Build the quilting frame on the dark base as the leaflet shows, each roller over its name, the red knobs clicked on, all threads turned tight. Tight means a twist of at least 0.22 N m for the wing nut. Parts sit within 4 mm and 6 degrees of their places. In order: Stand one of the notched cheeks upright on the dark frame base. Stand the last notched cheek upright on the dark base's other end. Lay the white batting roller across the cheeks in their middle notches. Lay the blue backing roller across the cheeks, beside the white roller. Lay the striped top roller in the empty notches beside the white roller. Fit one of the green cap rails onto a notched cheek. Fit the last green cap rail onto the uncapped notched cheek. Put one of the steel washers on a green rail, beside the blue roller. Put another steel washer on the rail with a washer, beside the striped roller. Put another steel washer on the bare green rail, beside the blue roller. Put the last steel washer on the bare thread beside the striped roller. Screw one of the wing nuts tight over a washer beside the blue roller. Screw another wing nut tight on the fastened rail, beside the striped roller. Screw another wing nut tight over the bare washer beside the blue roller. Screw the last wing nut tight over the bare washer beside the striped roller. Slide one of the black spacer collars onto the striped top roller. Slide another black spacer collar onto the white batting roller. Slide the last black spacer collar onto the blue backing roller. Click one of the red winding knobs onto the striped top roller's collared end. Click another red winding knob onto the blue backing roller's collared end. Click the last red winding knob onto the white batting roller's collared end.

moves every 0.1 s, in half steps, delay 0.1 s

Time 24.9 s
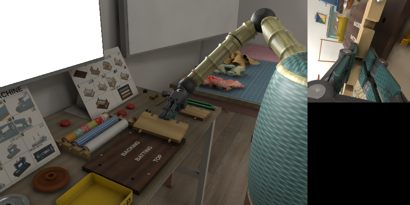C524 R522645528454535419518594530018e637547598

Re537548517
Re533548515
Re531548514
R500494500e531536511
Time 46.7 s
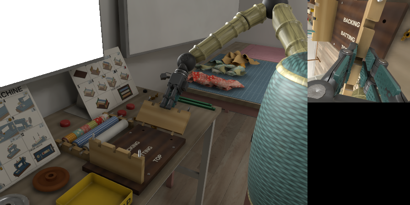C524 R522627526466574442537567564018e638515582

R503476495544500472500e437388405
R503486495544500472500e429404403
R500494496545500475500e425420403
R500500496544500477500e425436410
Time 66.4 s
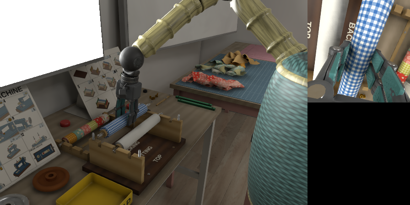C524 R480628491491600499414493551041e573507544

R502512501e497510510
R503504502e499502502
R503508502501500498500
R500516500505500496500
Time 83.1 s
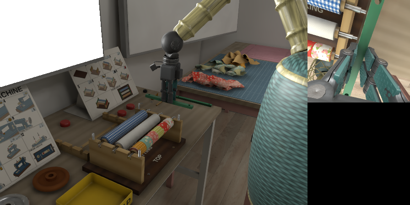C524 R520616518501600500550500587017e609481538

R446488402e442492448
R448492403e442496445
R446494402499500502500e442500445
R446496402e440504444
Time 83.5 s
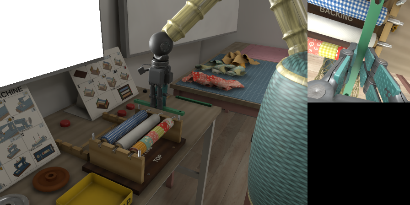C524 R508614496501600500550500587017e595479525

R446498402e441506442
R445500403e440508440
R445500403e442512441
R447500404e445514443
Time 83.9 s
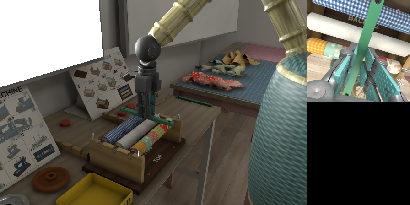C524 R496614474501600500550500587017e582481511

R453500414e451514448
R458500429e459514455
R468502447e468514467
R481506466
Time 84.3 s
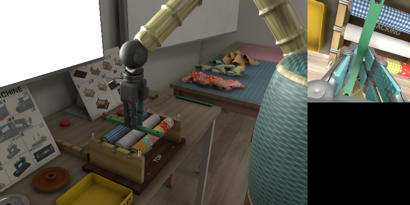C524 R487614458501600500550500587017e573484501

R491504483
R498502496
hold
hold
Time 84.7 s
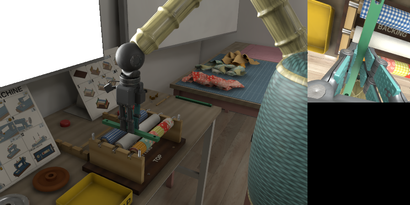C524 R486615456500600500550500587017e572485499

hold
R483504493
R465508484
R450514478
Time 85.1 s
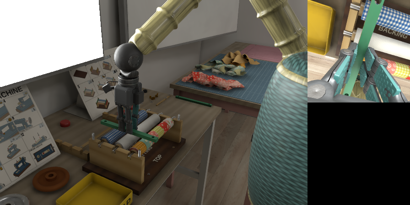C524 R482616454500600500550500587017e569487498

R449518477
R465524484
R483526493
R497516498e490510501
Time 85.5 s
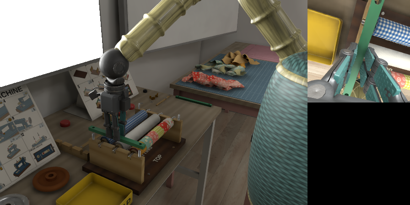C524 R474621451500600500550500587017e561492494

R500504500e497504505
Re499500502
hold
hold
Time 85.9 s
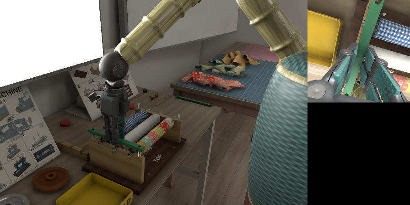C524 R474621451500600500550500587017e561492495

R500504500
R500508500
R501508498
R501508498
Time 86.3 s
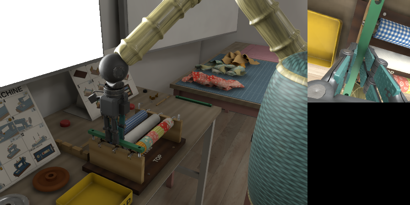C524 R474623451500600500550500587017e560493494

R500508500
R500510500
R500510500
R502508501
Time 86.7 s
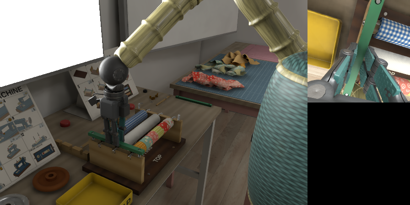C524 R474625451500600500550500587017e559494494

R502508501
R500508500
R500506500501502498500
hold
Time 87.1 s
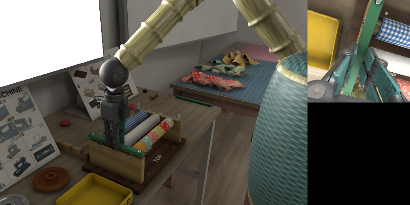C524 R474627451501600500551500586017e559494493

R500498500500500500500
R500498500
R500500500500500500510
R500500500500500500505
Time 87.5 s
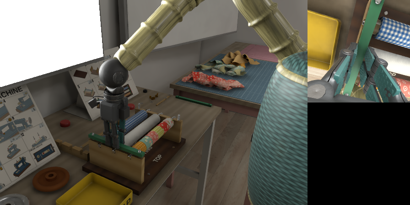C524 R474627451501600500551500586018e558494493

hold
hold
R500496500
R500482500
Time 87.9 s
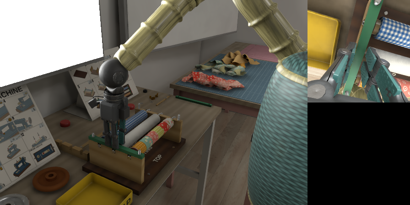C524 R474626451501600500551500586022e559494493

R504468505
R519466527e530480529
R536474553e541476545
R550486578e548474556
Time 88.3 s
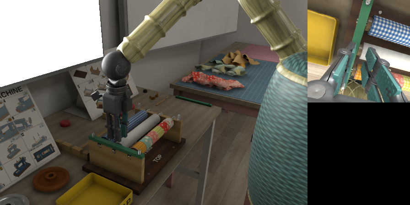C524 R478620457500600500551500586022e565490499

R559496590500500500503e552476562
R561502594e553478563
R562504596e555482560
R562502596e557486561
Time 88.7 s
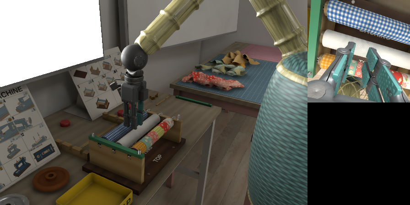C524 R492620478500600499551501586025e577485513

R561502594e558488559
R560502595e559488558
R560502595e562492557
R561502594e563494555
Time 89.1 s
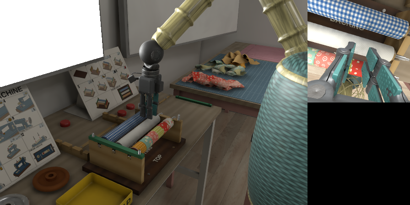C524 R505621499500600499550501586025e591483527

R560502595e564496553
R560502595e566498553
R562502596e569502552
R560502595e569504549
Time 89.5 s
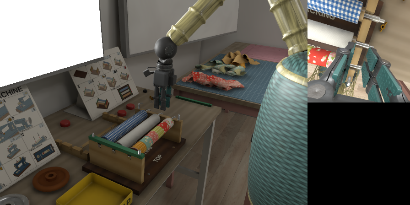C524 R517621518500600499551501586025e602482537

R560504595e570506548
R560506595e568510547
R560508595e569512545
R560508595e570514543
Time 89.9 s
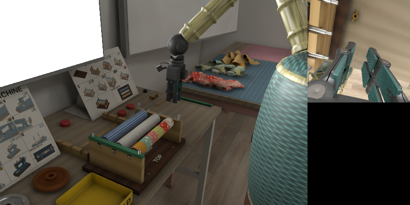C524 R533623541500600499551501586025e622485551

R559508597e569518540
R559510597503502499500e568520538
R561510598e569522536
R561508598e569522533
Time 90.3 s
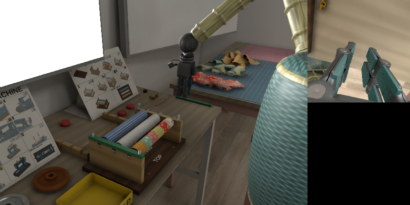C524 R546625563500600499551501586025e639490561

R559508597e566524529
R559510597e564528528
R559508597e564528526
R559506597e563528523
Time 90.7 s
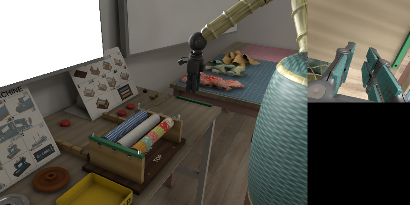C524 R560628584500600499551501586025e654497568

R558504599e560530521
R558504599e556530519
R559504597e553530517
R553504589e543528514
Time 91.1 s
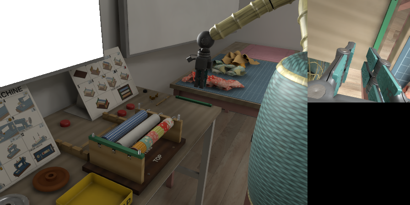C524 R573630605500600499551501586025e668505573

R543504574e532524512
R526510550
R514514527
R505510512
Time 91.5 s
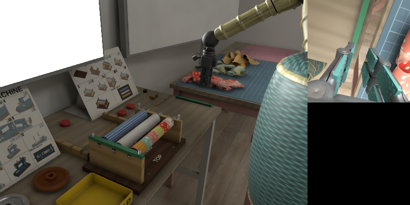C524 R580632617500600499551501586025e673510576

hold
hold
hold
R491510499
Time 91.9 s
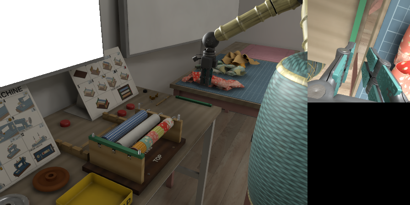C524 R580633617500600500551500586025e673509576

R481524501
R467542504
R459552506e449524528
R457560507
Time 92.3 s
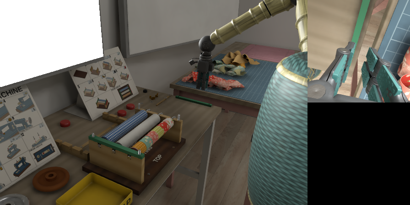C524 R574641618501600500551500586025e663513580

R458564505
R466560503
R479550500
R493538500e485524514
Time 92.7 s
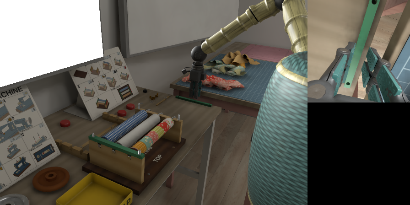C524 R567655619501600500551500586025e651518585

R500528500e496520511
R500516500e497510505
R498504499500498500500e497502501
hold
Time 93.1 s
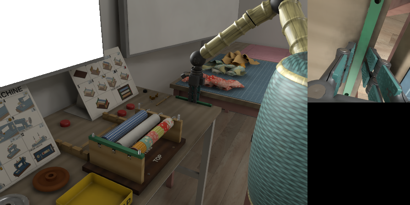C524 R567659619501600500551500586025e650521586

R501498498500500500485
hold
hold
hold
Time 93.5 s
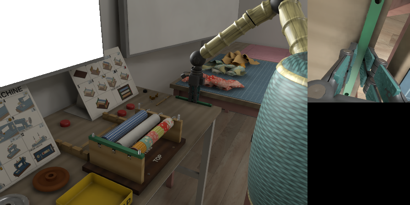C524 R567659619501600500551500586017e650521586

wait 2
R498482499
R499464497
R495446488
R489438475e516470481
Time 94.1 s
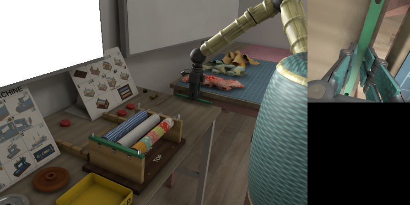C524 R566652618500600500551500586017e652517584

R477444447
R466458420
R458464406e470458468
R455464402e470462471
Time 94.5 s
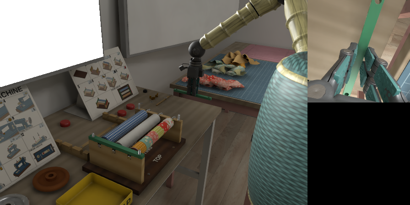C524 R559642603501600500551499586017e649508578

R459466404
R459466404
R457466403e465464465
R457466403e466468466
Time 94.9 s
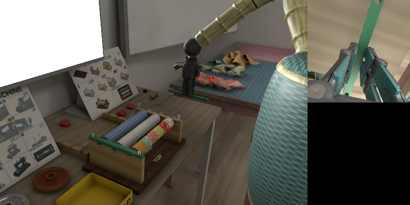C524 R550634581501600500551499586017e641498569

R457468403e463468464
R457466403e462468462
R457466403e463468460
R457466403e461470459
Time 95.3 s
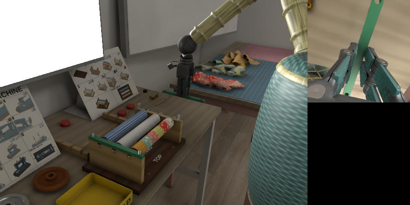C524 R541627560501600500551499586017e632490560

R457466403499498502500e461470456
R455466402e461472456
R458466401e461476456
R459466407e462478457
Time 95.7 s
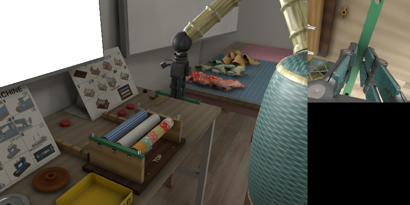C524 R532619539501600501550499587017e623483549

R462470415e467482462
R467476430
R475488448
R481498466
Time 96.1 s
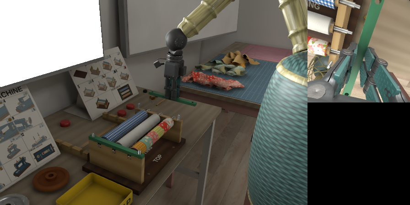C524 R525614523500600501550499587017e616480541

R489502482
hold
hold
hold
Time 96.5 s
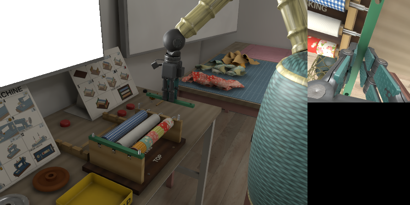C524 R524615521500600500550500587017e614480540

R483506493
R466512487
R451516481
R448518479
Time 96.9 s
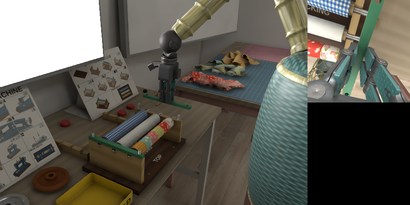C524 R517617518500600500550500587017e607481538

R463524483e456516495
R483526493
R497516498499500502500
hold
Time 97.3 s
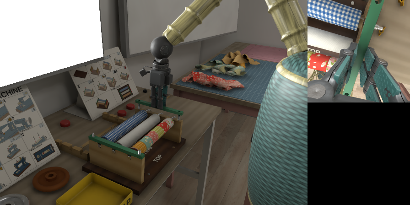C524 R512622516500600500550500587017e600484537

hold
hold
hold
R500504500
R500508500
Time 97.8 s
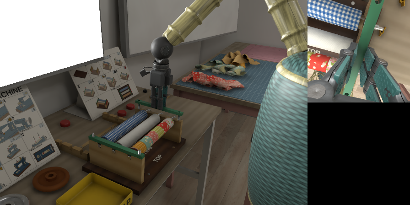C524 R512622516500600500550500587017e599484537

R500510500
R500508500
R500508500
R500508500
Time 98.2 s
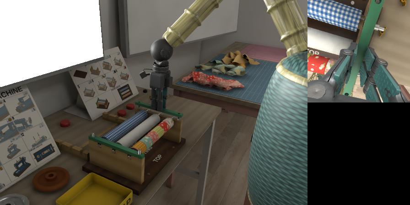C524 R512624516500600500550500587017e598484537

R500510500
R501510498
R499510497
R500508500
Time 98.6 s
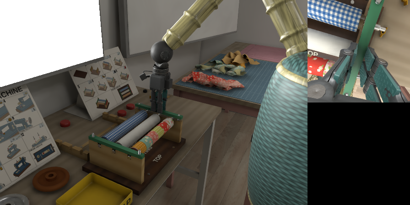C524 R512626516500600500550500587017e597485537

R500504500
hold
hold
R500500500500500500510
R500500500500500500505
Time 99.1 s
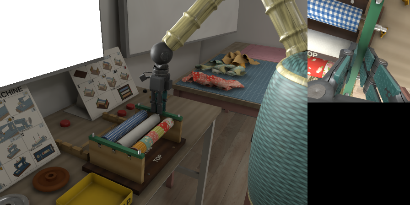C524 R512627516500600500550500587017e596485537

hold
hold
hold
hold
R500490500
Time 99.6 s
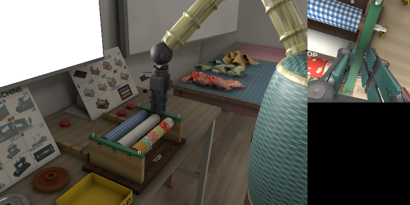C524 R512627516500600500550500587022e596485537

R500472500
R501466514500496496500
R499470537501488487500
R498484563501478478500e497530545
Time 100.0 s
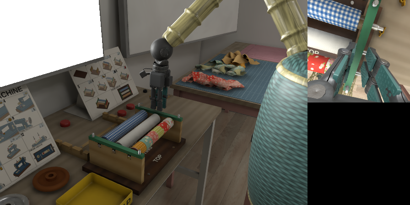C524 R512621519502600500548499588022e599485539

R496502586503470471500e478546550
R496514602503464467500e460552544
R497522609503462463500e448556534
R494532610506460462500e438560526
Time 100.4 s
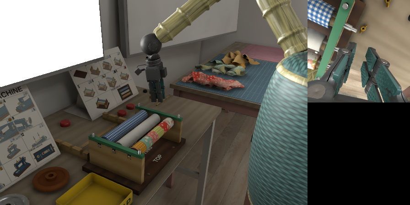C524 R512621535521598503528491595022e595493547

R494542605505460464500
R495548604505462464508
R495552604505462464500
R491554603506462462500e426572503
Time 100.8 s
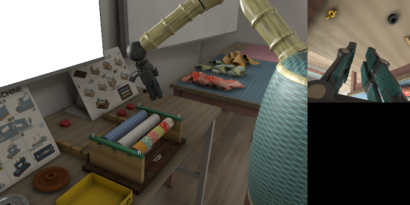C524 R511631562547587517492485599025e578510553

R487554601506460462500e427576502
R481554600505460464500e427578494
R471550597505460464500e428580488
R458538591506462466500e428582484
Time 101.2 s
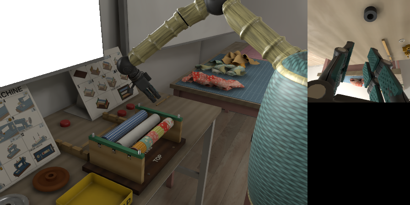C524 R507642584562571534461490591030e562528553

R441522589505466471500e433580480
R436508578504472477500e445572479
R440504562504478481500e455566483
R457512542504484489500
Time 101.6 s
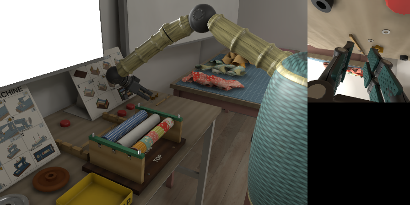C524 R495646602566556550440499580030e551545549

R477526519503490495500
R493524505
R497512501
hold
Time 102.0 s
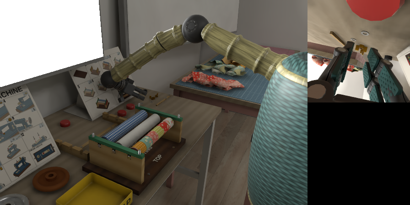C524 R491651607566553554436501577030e547550548

hold
hold
R501504498
R503508499500500500492
R502510501
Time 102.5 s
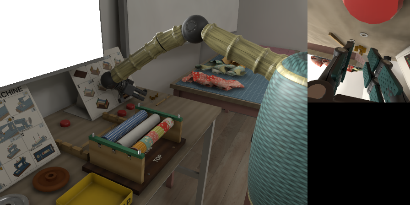C524 R491651606565553554436500577030e547550548

R502510501500500500493
R503510499
R503510499
R502510501
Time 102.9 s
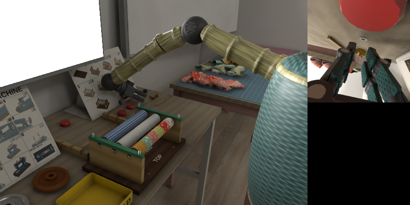C524 R492654607565553554436501577023e547552548

R503508502
R503508502
R503506502
R503506502
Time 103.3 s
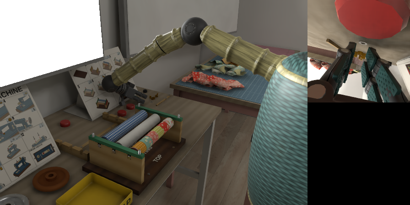C524 R492656607565553554436501577023e547553549

R504506500
R503506499
R500500500
hold
